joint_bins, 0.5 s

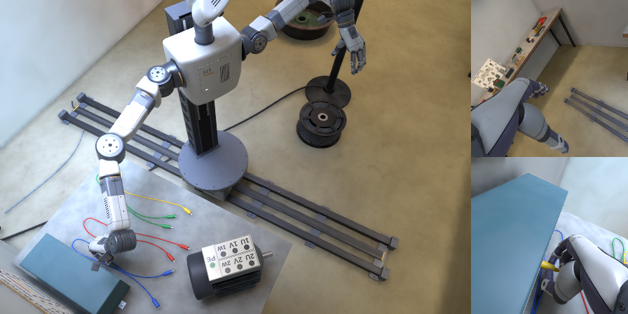R joints 86 61 -106 46 -113 93 -33, 482 -732 49, 14 -27 -95, -89 -45 0, 2, tips 17 35 106, 18 58 108, 6 45 63, -10 43 56, -22 42 51. L joints 13 109 20 111 105 -79 27, 429 401 387, 0 0 -100, -100 0 0, 96, tips 15 12 123, 21 -106 124, 4 -106 125, -13 -107 122, -28 -104 102. Torso joints 632. Base. Camera 1029 -493 1289, -44 29 -85, 55 83 -1

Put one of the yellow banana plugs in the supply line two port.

136 135 128 145 124 135 131 33 128 120 130 127 136 129 128 128 133 128 127 133 128 127 132 129 127 128 128 128 128 128 255 128 128 128 128 128 128 128 128 128 128 128 128 128 128 128 128 128 128 128
